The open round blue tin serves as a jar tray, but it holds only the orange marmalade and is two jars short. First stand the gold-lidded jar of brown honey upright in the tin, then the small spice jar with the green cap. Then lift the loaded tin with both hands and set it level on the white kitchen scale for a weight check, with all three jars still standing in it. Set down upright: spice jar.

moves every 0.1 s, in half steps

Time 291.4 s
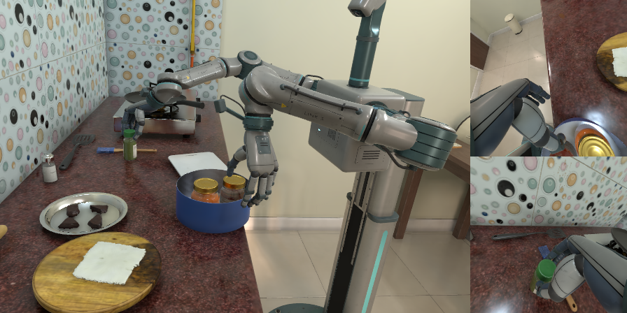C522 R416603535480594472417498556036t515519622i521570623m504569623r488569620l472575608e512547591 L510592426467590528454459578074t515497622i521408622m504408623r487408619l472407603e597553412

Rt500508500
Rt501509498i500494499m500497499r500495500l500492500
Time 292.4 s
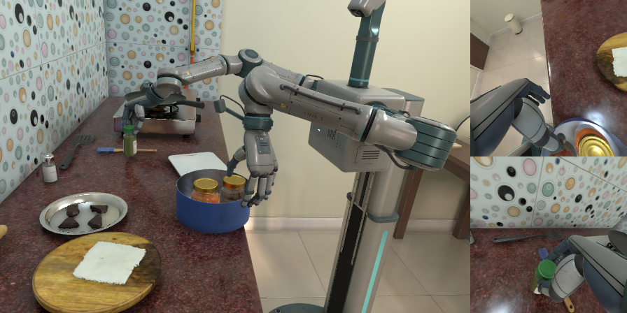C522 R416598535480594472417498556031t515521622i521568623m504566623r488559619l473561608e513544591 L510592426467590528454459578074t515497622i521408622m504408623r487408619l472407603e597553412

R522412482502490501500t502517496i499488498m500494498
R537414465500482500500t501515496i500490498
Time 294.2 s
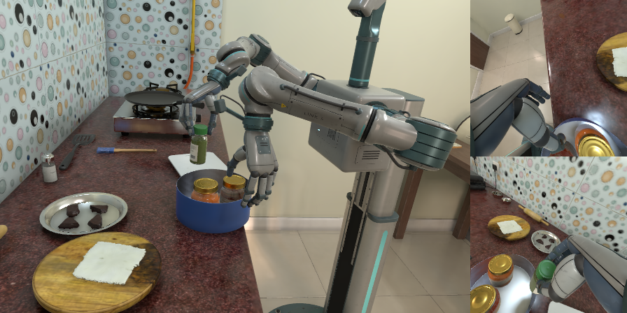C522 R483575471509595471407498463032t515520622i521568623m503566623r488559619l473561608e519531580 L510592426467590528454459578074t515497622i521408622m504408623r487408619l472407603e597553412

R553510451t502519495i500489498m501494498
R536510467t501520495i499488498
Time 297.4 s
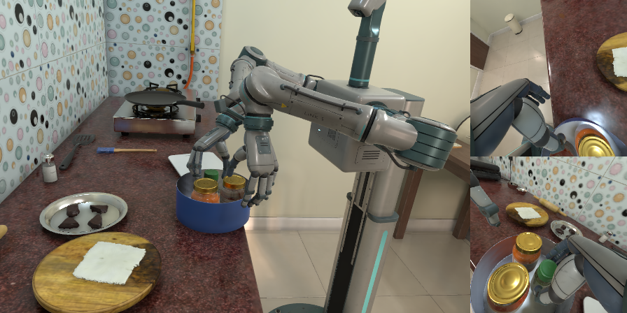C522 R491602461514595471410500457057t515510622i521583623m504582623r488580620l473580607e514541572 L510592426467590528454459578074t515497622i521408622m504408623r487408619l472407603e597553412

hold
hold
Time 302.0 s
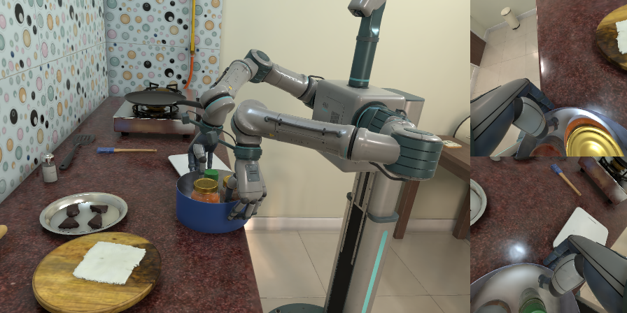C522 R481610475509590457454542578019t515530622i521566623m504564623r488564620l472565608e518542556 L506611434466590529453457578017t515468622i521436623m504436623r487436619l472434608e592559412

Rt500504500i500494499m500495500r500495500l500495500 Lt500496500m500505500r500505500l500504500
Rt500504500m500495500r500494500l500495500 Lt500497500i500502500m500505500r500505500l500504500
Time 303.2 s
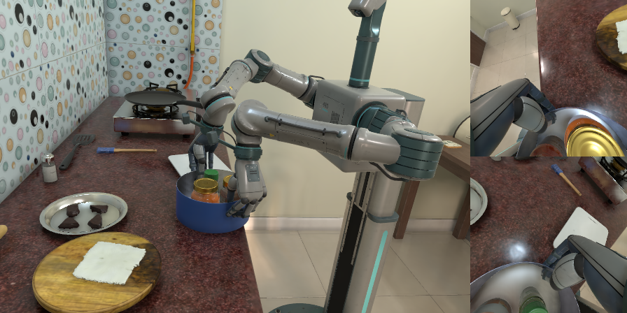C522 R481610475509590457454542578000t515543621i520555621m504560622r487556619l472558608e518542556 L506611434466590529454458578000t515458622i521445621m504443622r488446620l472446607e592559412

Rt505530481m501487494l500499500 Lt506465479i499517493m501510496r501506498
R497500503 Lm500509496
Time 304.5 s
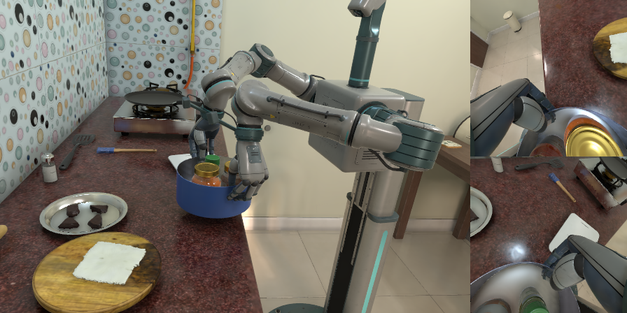C522 R481600475509590458454542578000t514543621i520555621m504560623r488555618l472557608e521537556 L506600434467590528453458578000t514457622i521446621m504443622r487446619l472446607e592554413

R497488503
hold
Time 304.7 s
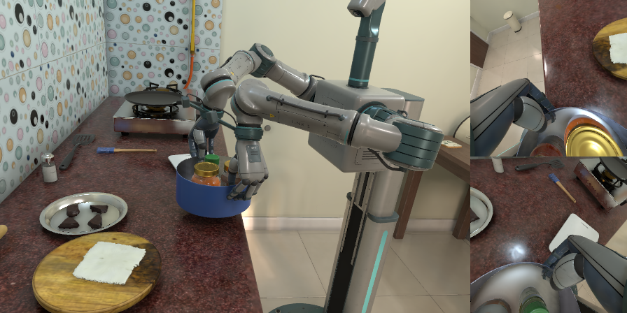C522 R481600475510590458454542578000t514543621i520555621m504560623r488555618l472557608e521537556 L506600434467590528453459578000t514457622i521446621m504443622r487446619l472446607e592554413

hold
R496490516 L502488511
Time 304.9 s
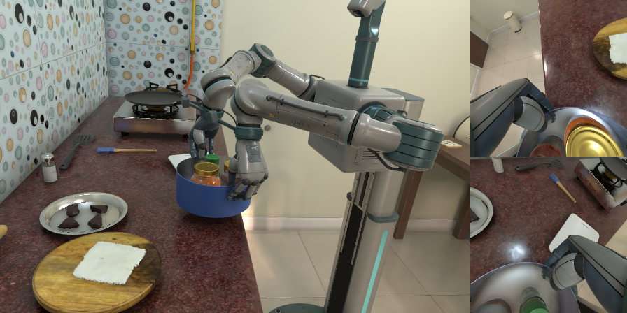C522 R481600475510590458454542578000t514543621i520555621m504560623r488555618l472557608e521537556 L506600434467590528453459578000t514457622i521446621m504443622r487446619l472446607e592554413

R491490531498500499500t507530482m501487494 L498488527
R484492547498498499500 L493490547502496501500
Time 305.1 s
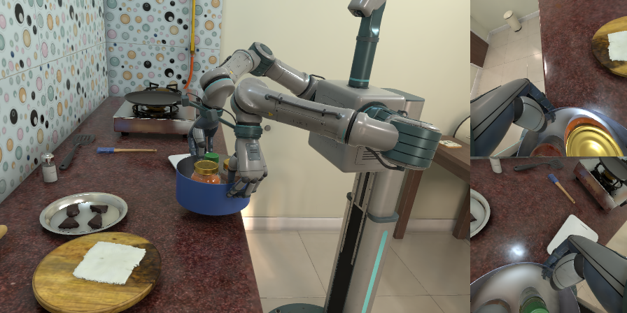C522 R480599478510590458453542578000t515543621i520555621m504560623r488555618l472557608e520537558 L505600437467590528453458578000t514457621i521446621m504443622r487446619l472446607e590554414

R480492565498498499500 L489490562e466500511
R474490580498496499500 L487488581501494503500
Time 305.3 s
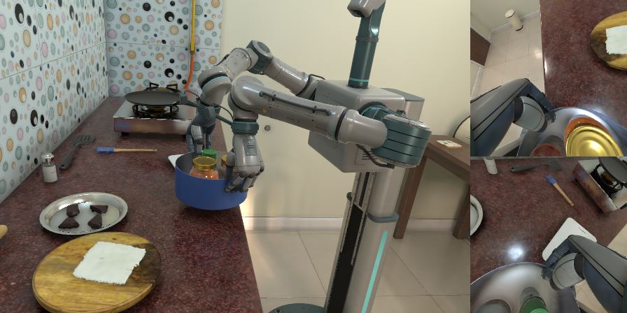C522 R478600483511590458453542577000t515543621i520555621m505560623r488555618l472557608e519536564 L504600442467590528452459577000t514457622i521446621m504443622r487446619l472446607e586553415

R470490591498494499500 L486488593501492503500
R468490597497492501500 L485488601501490503500
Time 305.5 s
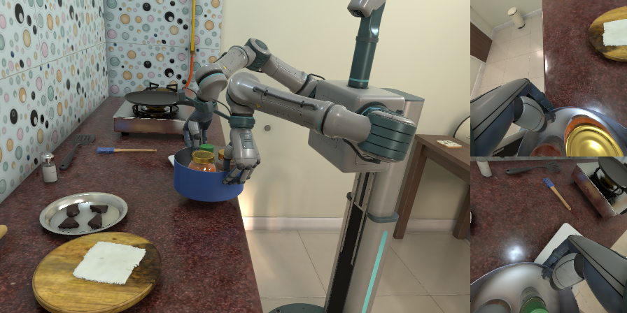C522 R475599492512590458451542576000t515543621i520555621m505560623r488555618l472557608e517534573 L502599452466590526450459576000t514457622i521446621m504443622r487446619l472446607e580552418

R467490599499492502500 L485490603504490501500
R468490597500492500500 L485490603504490501500m501510495
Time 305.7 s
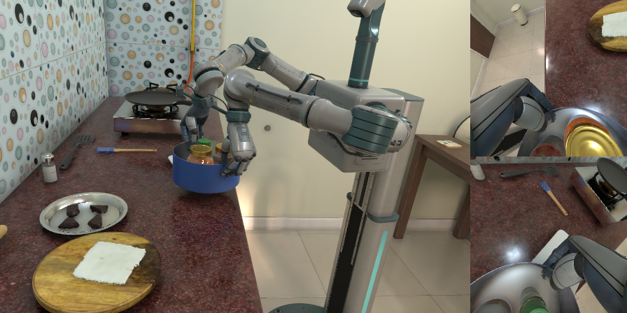C522 R471599505513590458447542574000t515543621i520555621m505560623r488555618l472557608e517534582 L500599466465590525446459574000t514457622i521446621m504443622r487446619l472446607e573551422

R468490595498492499500 L487488602504490501500
R468492595498492499500 L487488602503490503500
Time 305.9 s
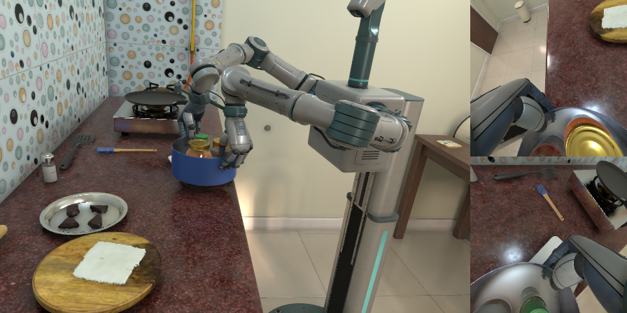C522 R468599515515590458444543571000t515543621i520555621m505560623r488555618l472557608e518534591 L498599477464590524444459572000t514457622i521446621m504443622r487446619l472446607e566551427

R470490598500492500500 L487490604503492503500e436506557
R470492596500492500500 L485490601504492501500
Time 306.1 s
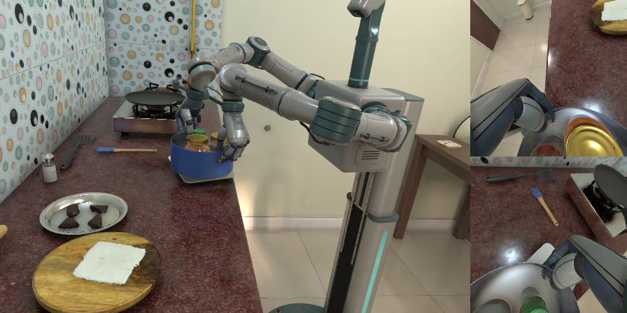C522 R465599525516590459442542570000t515543621i520555621m505560623r488555618l472557608e519534598 L496599488463590522442459570000t514457622i521446621m504443622r487446619l472446607e558551433

R470494591500492500500 L487492598504492501500
R474498580498494499500 L489498586501492503500
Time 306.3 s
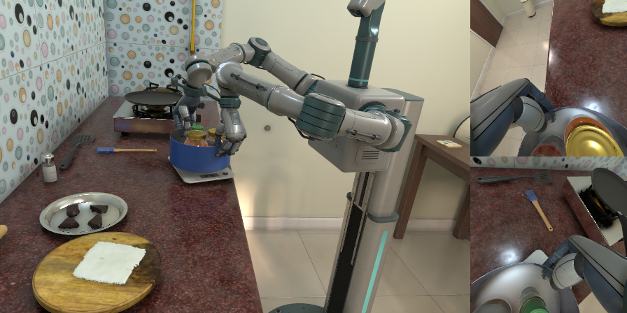C522 R461599535518590460440542568000t515543621i520555621m505560623r488555618l472557608e520535605 L494599499463590521440459568000t514457622i521446621m504443622r487446619l472446607e552551441

R482504566 L491502569
R486504548500498500500 L494502549504496501500
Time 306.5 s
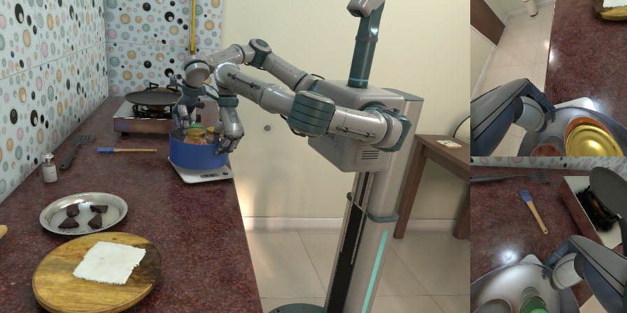C522 R460600540518590460440543567000t515543621i520555621m505560623r488555618l472557608e522536610 L493600504463591520439460568000t514456622i521446621m504443622r487446619l472446607e548552447

R491502531i500488496m500486493r500499500 L499500532
R496498516 L501498513
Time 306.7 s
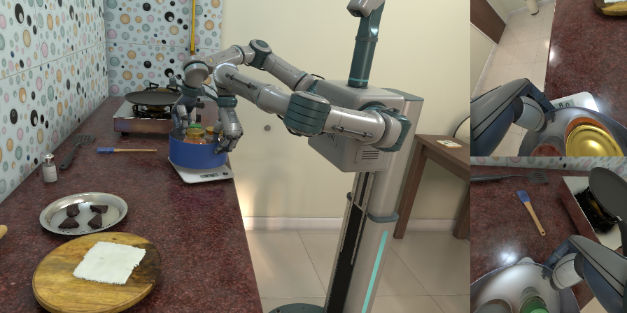C522 R459602544519590460439542567000t515543621i520555621m504560623r488555619l472557608e522537612 L492602508463591520438459567000t514457622i521446621m504443622r487446619l472446607e546552450

hold
L504490500
Rt506530482r500498499
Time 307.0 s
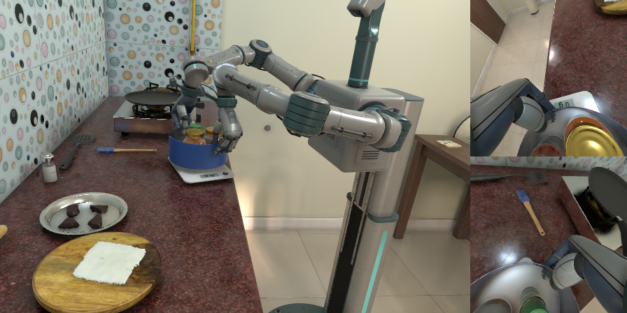C522 R459602544519590460439542567000t515543621i520555621m504560622r487555619l472557608e523537613 L492602508463590520438459567000t514457622i521446621m504443622r487446619l472446607e546553450

Lt507468480i498517493r501504499
R500498500 L505496498
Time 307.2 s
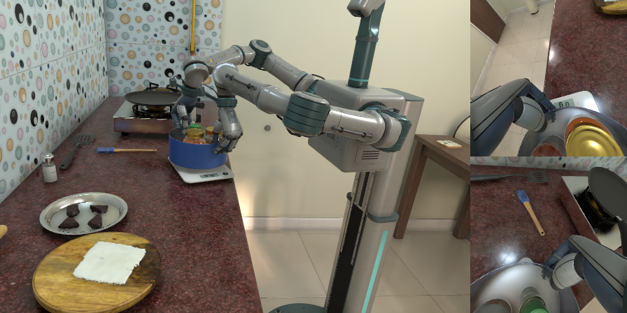C522 R459602544518590460439542567000t515543621i520555621m504560622r487555618l472557608e523537613 L492602508463590520438459567000t515457622i525447621m504443622r488446619l472446607e546553450

R500506500 L505504498
R500510500 L505510498i494513494r500505498
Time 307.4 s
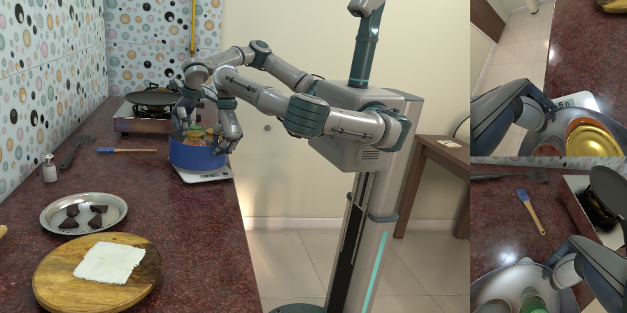C522 R459603544519590460439542567000t515543621i520555621m504560622r487555618l472557608e522538612 L492604508463590520438459567000t515457622i527448620m504444622r488446619l472446607e546554450

R500512500 L503510497
R501512503 L503508499
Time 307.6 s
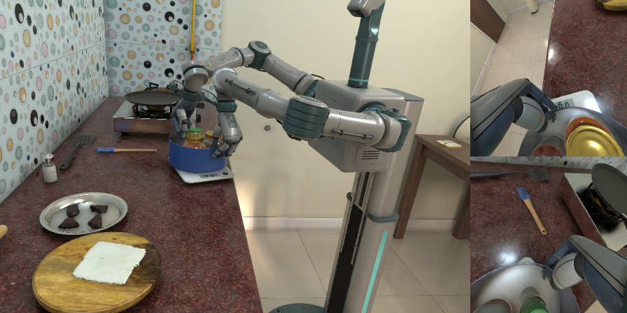C522 R459606544518590460439542567000t515543621i520555621m504560622r487555618l472557608e522538612 L492606508463590521438459567000t515457622i527448620m504444622r487447619l472446607e546555450

R501508503 L504506500t507467479i493514494
R501502503
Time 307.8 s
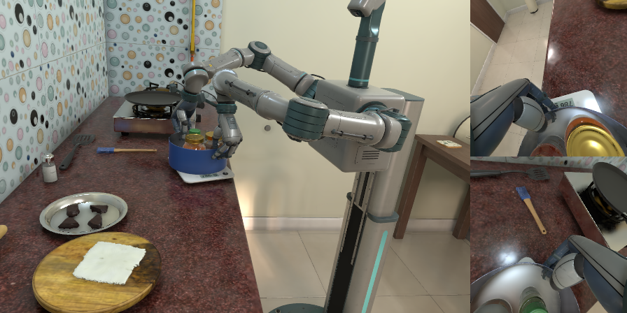C522 R459606544518590460439542567000t515543621i520555621m504559622r487555618l472557608e522539612 L492606508462590521438459567000t515457622i526448620m504444622r487447619l472446607e546556450

L504498500
hold
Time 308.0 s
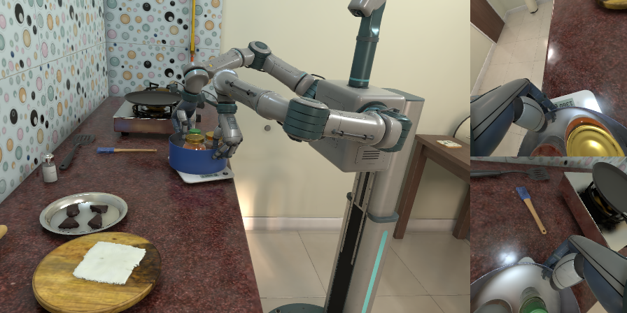C522 R459606544518590460439542567000t515542621i520555621m504559622r487554618l472557608e522539612 L492606508462590521438459567000t515457622i525448621m504444622r487447619l472446607e546556450

Li494516493
Rt505523488i500492497m500490496r500499500 L502504501t506474486i495513495m500507497r501503499
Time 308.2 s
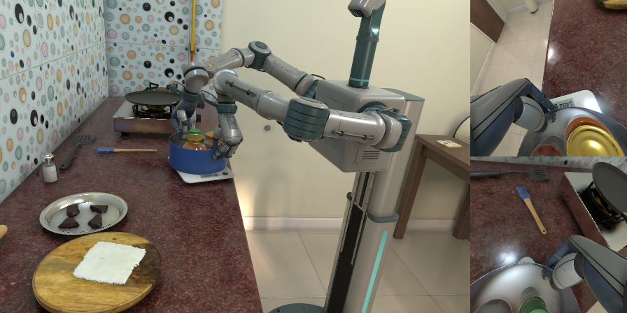C522 R459606544518590460439542567000t515542621i520555621m504559622r487554618l472557608e522539612 L492606508462590521438459567000t515457622i524448620m504444622r487447619l472446607e546556450

Rt502508497i500497499m500497499r500499500 Lt502491496i498504499m500502499r500501500
Rt500499500i500501500m500501500r500501500l500501500 Lt500501500i501499500m500499500r500499500l500499500
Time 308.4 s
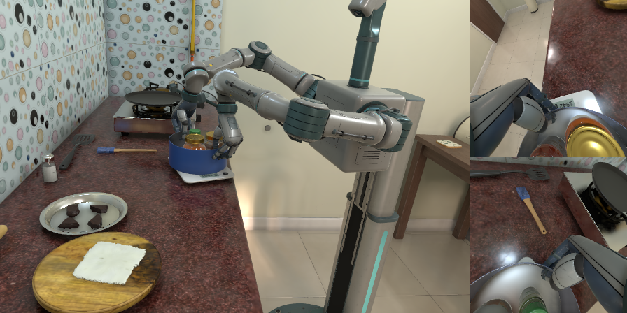C522 R459606544518590460439542567001t515541622i521555621m504560622r487554618l472557608e522539612 L492607508462590521438459567000t515459622i525448620m504444622r487447619l472446607e546556450

Rt500497500i499503501m501503500r500504500l500504500 Lt500502500i501497501m500496500r500496500l500497501
Rt500496499i499505501m500505500l499507500 Lt500504499i502495501m500494500r500494500l500494501
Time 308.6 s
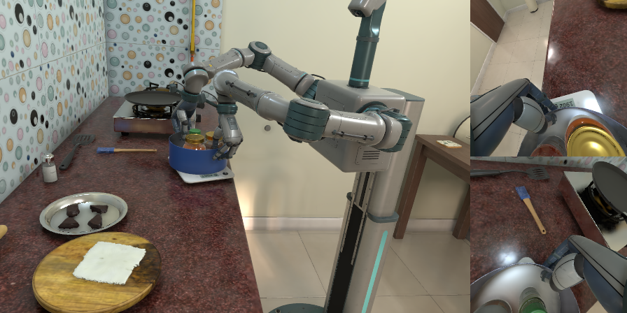C522 R459606544518590460439542567005t515539622i520557622m504561622r487557618l472560608e522539612 L492607508462590521438458566002t515460622i526446621m504442622r487445619l472444607e546556449

Rt500486500i500513502m500513500r500511501l500509500 Lt500514499i500484502m500484500r500485501l500487501
Rt500486500i501510501m500508500l500509500 Lt500514500i498483502m500489501r500489500l500490500
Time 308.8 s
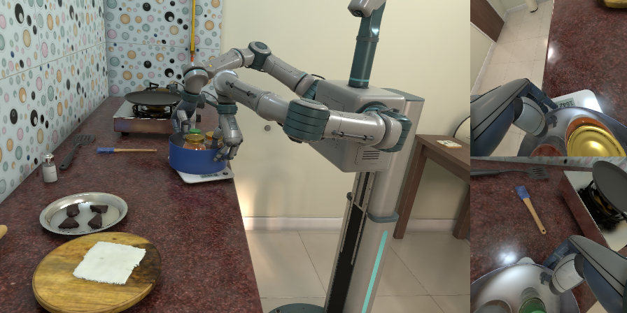C522 R459606544518590460439542567019t515532621i520564623m504569622r487563619l472566608e522539613 L492607508462590521438458566018t515467621i526437623m504433622r487436620l472436608e546556449

Rt500491500m500502500r500508501 Lt500510500i497490501m500496501r500492500
Rt500498500 Lt500503501i496498500l500495500
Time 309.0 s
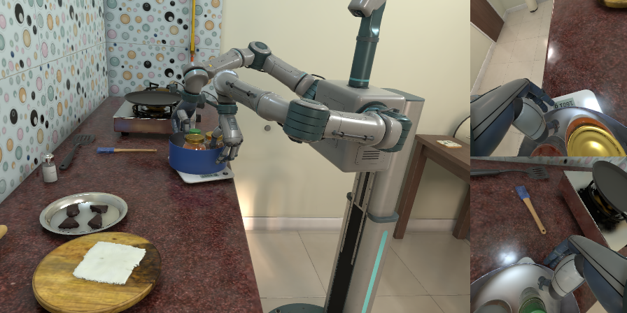C522 R459606544518590460439543567027t515526621i521568623m504569622r487567620l472569608e522539613 L492607508462590521438458566028t515473622i524430623m504431623r487432620l472433608e546556449

Rr500502500
R500498500 L500498500r501499500
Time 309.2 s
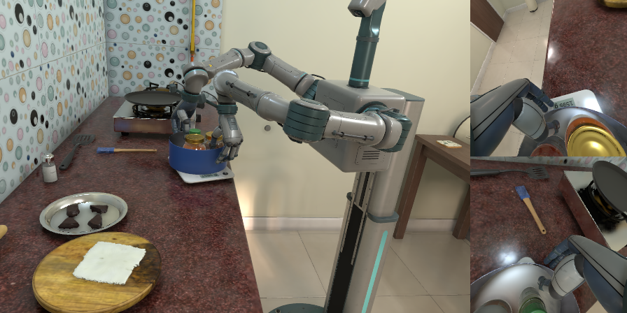C522 R459606544518590460439543567026t515527622i521568623m504568622r487568620l472570608e522539613 L492607508462590521438458566027t515474622i522431623m504432623r487432620l472430608e546556449

R500488500 L500486500t500499500i499501500
R501472498 L500472500
